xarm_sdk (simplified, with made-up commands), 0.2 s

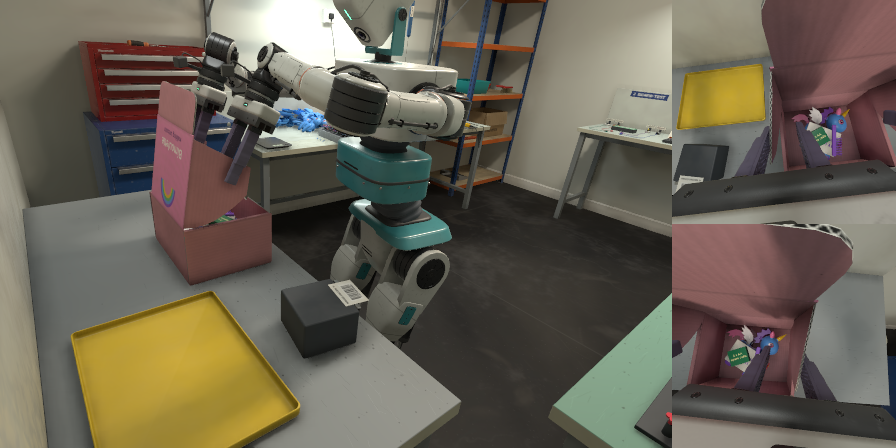R 534 -125 241, 35 6 -93, 14 -99 -1, 50. L 489 86 241, 46 10 -88, 22 -98 1, 45. Base. Camera 649 922 519, -42 -81 -42, -90 43 6
right.set_servo_cartesian([533.8, -124.6, 240.7, -179.4, -20.9, 7.8])
right.set_gripper_position(332)
left.set_servo_cartesian([489.0, 85.8, 240.9, 179.5, -28.1, 13.0])
left.set_gripper_position(296)
base.move(0.0, 0.0, 0.0)

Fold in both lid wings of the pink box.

right.set_gripper_position(330)
left.set_servo_cartesian([489.2, 85.6, 240.9, 179.7, -28.1, 12.9])
left.set_gripper_position(85)
base.move(-0.1, 0.0, 0.0)
